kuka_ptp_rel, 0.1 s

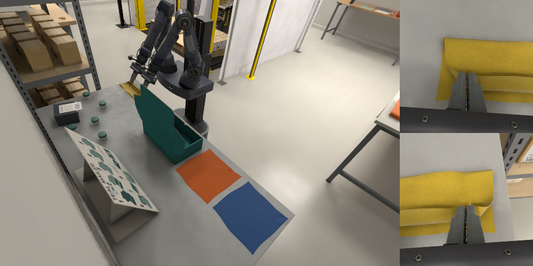R joints -76 43 -56 133 -12 -3 41, 420 -84 42, 58 0 -81, 0 -100 0, 2. L joints -50 31 -22 131 -93 23 117, 420 68 44, 57 0 -82, 0 -100 0, 2. Torso joints 426. Base. Camera 1037 1215 885, -53 -49 -69, -74 67 10

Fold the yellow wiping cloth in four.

R: PTP_REL {A1 -1.35, A2 2.69, A3 -0.61, A4 1.85, A5 1.64, A6 -4.21, A7 0.79}
R: GRIP(0.0)
L: PTP_REL {A1 0.74, A2 1.21, A3 1.88, A4 1.80, A5 -7.08, A6 3.53, A7 8.19}
L: GRIP(4.4)
